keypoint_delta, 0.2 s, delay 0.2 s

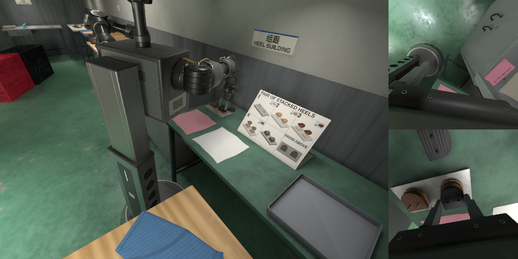R 236 658 1207, -14 98 -10, 58 0 -82, 51. L -350 483 1303, 0 100 0, 57 0 82, 110. Base. Camera 723, 2 59 81, 100 -3 0

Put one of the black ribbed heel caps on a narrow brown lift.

R500505500505500493495500508 L500500500 B500500500
